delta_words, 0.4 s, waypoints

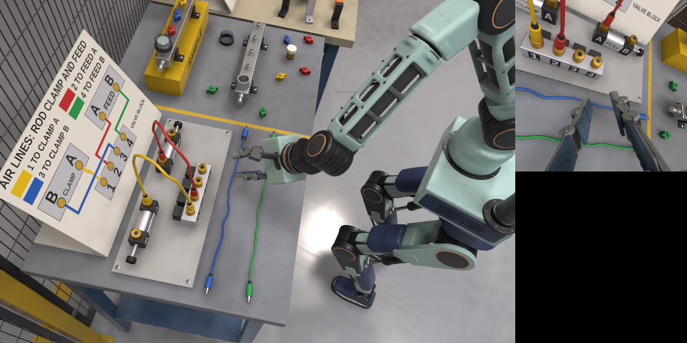R 45 830 498, -51 78 35, -22 -52 83, 32. Camera 936, 8 86 50, 100 -10 0

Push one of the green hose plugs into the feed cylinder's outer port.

R right 40 down 17 away 42 tipaway 20 ccw 19 tipright 27
